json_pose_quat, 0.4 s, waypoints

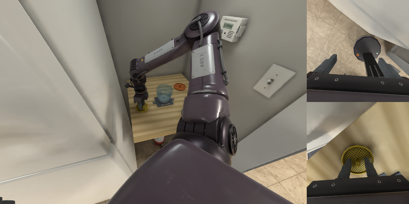R 441 -410 22, 0 0 -100, 32 -95 0, 34. L 322 146 269, 0 0 -100, -18 -98 0, 110. Base. Head -54 45. Camera 102 -68 528, 41 -58 -70, -81 -58 0
{"right": {"position": [0.441, -0.410, 0.022], "rotation": [0.001, -0.987, -0.162, 0.000], "gripper": 0.034}, "left": {"position": [0.322, 0.146, 0.269], "rotation": [0.001, -0.996, 0.088, 0.001], "gripper": 0.110}, "base": [0.000, 0.000, 0.000], "head": [-0.950, 0.777]}

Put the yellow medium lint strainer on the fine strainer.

{"right": {"position": [0.441, -0.410, 0.023], "rotation": [0.000, -0.987, -0.163, -0.001], "gripper": 0.000}, "left": {"position": [0.321, 0.146, 0.269]}, "head": [-0.949, 0.777]}
